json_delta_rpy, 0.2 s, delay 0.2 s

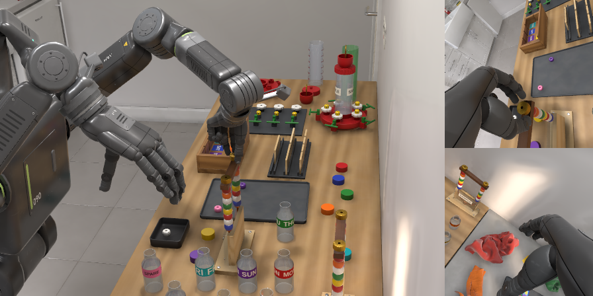R 436 -303 432, 0 0 -100, 100 0 0, 96, tips 15 -12 123, 21 106 124, 4 106 125, -13 107 122, -28 104 102. L 488 165 248, -1 0 -100, 50 -87 0, 29, tips 15 -25 124, 24 -68 125, 6 -69 125, -10 -41 66, -22 -39 59. Base. Camera 745 -1081 914, -20 87 -46, 98 20 -5

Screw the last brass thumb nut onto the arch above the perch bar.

{"right": {"position": {"x": 0.4, "y": -0.2, "z": -0.2}}, "left": {"position": {"x": 0.3, "y": -0.2, "z": -0.1}, "grip": 0.20, "thumb": {"thumb_x": 0.0, "thumb_y": -2.0, "thumb_z": 0.0}, "index": {"index_x": 0.0, "index_y": 2.0, "index_z": 0.0}, "middle": {"middle_x": 0.0, "middle_y": 2.0, "middle_z": 0.0}}}
